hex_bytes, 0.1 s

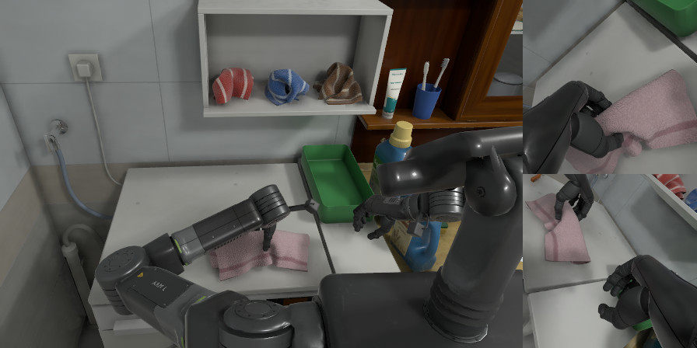R 285 684 729, -20 97 15, -76 -25 60, 20, tips 15 29 124, 21 65 125, 4 64 125, -12 65 122, -27 67 110. L 29 722 726, 0 100 -3, 18 -3 -98, 25, tips 16 -24 124, 21 -65 125, 4 -64 125, -13 -64 121, -28 -62 109. Base. Camera 786, 2 58 82, 100 -3 0

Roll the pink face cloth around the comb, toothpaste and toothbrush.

800800800800800800C9A8008008008008008008008008008008008008008008007EE7E17BE80B7FE80DE338008008008008008007FF80D8048007F7810800800800800800800
